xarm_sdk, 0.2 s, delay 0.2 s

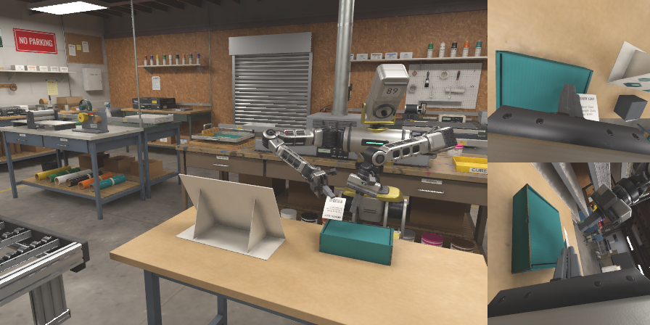R 425 -128 173, 72 64 -27, 35 0 94, 0. L 551 -28 179, 14 -27 -95, 0 -96 27, 0. Base. Camera 1789 98 638, -88 -41 -23, -42 91 0
right.set_servo_cartesian([424.9, -128.3, 172.9, 106.1, -12.9, 128.0])
right.set_gripper_position(2)
left.set_servo_cartesian([550.6, -28.3, 179.1, 164.1, -7.7, 2.5])
left.set_gripper_position(0)
base.move(0.0, 0.0, 0.0)

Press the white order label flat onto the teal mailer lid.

right.set_servo_cartesian([448.5, -51.9, 175.5, 112.8, -16.5, 125.1])
right.set_gripper_position(0)
left.set_servo_cartesian([550.9, -28.0, 179.1, 164.0, -7.7, 2.5])
